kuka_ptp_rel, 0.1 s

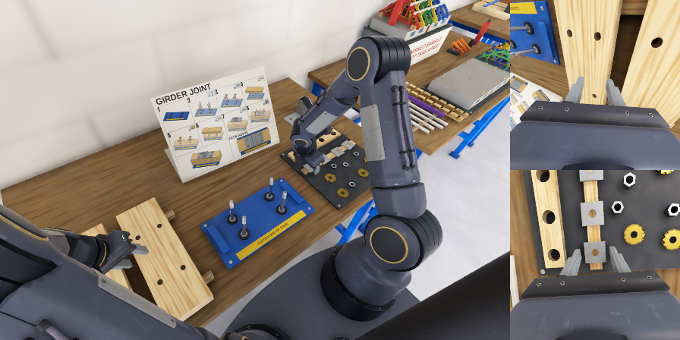R joints 3 44 -17 106 -59 34 -54, 440 -383 19, 0 -38 -93, -100 -1 0, 53. L joints 6 29 -19 110 26 40 136, 429 252 97, 11 -42 -90, 5 91 -42, 42. Torso joints 582. Base. Camera 43 192 760, 51 -41 -76, -59 -80 3

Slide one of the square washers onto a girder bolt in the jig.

R: PTP_REL {A1 -0.02, A2 0.08, A3 0.00, A4 -0.03, A5 0.00, A6 0.01, A7 0.04}
R: GRIP(13.4)
